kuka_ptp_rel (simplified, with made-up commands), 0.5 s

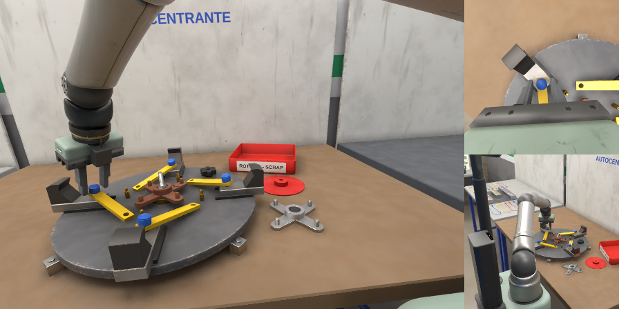R joints -64 60 -22 60 25 44 170, 487 606 85, 21 26 -94, 78 -63 0, 34. Torso joints 554. Camera -4 332 287, 95 -8 -30, -9 -99 -5

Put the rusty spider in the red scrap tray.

PTP_REL {A1 3.65, A2 -5.18, A3 3.37, A4 1.37, A5 -2.10, A6 6.89, A7 -12.95}
GRIP(49.5)
